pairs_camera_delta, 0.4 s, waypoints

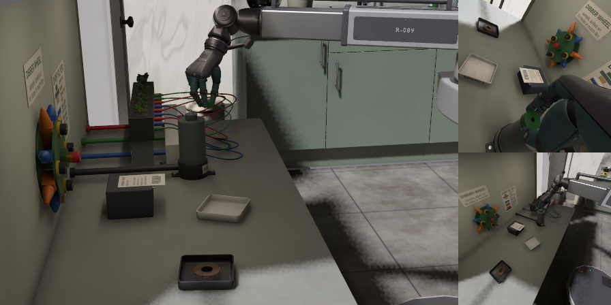R -60 -139 1798, 2 94 33, -63 27 -73, 22, tips 15 27 122, 24 64 123, 7 66 122, -8 29 64, -17 31 56. Camera 1486, -2 -94 -33

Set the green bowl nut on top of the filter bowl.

position x=-42 y=-3 z=+12 rotation rx=+0.0 ry=-0.3 rz=-0.1 grip=-14 thumb thumb_x=+3 thumb_y=+25 thumb_z=-10 index index_x=-2 index_y=-14 index_z=-4 middle middle_x=-1 middle_y=-13 middle_z=-5 ring ring_x=+0 ring_y=+0 ring_z=-2 little little_x=+1 little_y=-1 little_z=+1
